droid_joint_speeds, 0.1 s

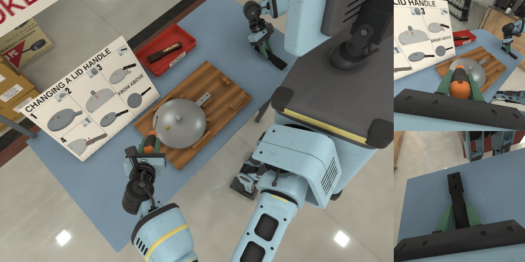R joints 74 60 -82 102 -76 100 -127, 290 -314 2, -67 14 -73, 20 98 0, 30. L joints 70 101 -64 118 -35 40 -68, 405 372 207, 47 -70 -53, -83 -56 1, 33. Torso joints 478. Base. Camera 147 487 952, 20 -29 -94, -83 -56 0

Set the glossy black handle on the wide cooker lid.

[0.09, 0.08, 0.11, 0.16, 0.19, 0.04, 0.27, 1.00, 0.00, 0.00, 0.00, 0.00, 0.00, 0.00, 0.00, 1.00, 0.000, 0.000, 0.000, 0.00]
